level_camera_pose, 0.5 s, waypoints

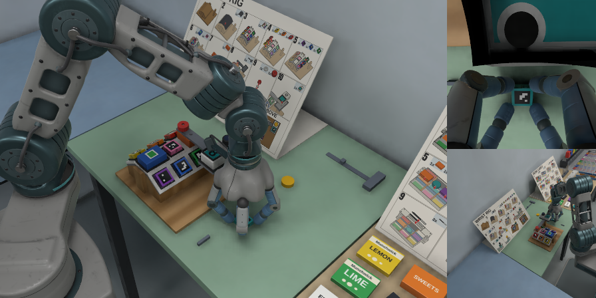R 32 725 593, 0 100 0, 100 0 -7, 37, tips 0 -26 158, 28 0 157, 0 30 158, -28 0 158. Base. Camera 747, -1 67 74, 100 1 0
R508681398500600500600500493037t500500500i500500500m500500500r500500500 B500500500

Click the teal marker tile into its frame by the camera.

R507661400500600500590500456021t500516493i477500489m500475488r524500489
